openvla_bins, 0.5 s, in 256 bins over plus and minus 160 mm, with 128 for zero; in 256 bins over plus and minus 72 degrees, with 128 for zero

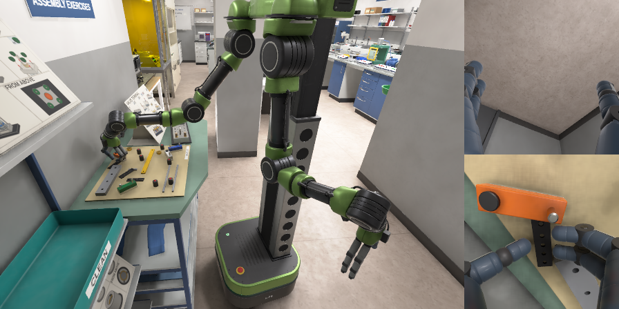R -592 29 1156, -2 86 51, 96 16 -23, 21, tips 0 -20 129, 12 19 131, -12 19 131. L 388 307 676, 4 88 47, 81 -30 50, 126, tips 0 75 145, 12 -74 147, -12 -74 147. Base. Camera 649, 2 -86 -51

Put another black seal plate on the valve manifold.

127 136 133 128 128 128 43 128 128 128 128 128 128 128 128 128 128 128 128 128 128 128 255 128 128 128 128 128 128 128 128 128 128 128 128
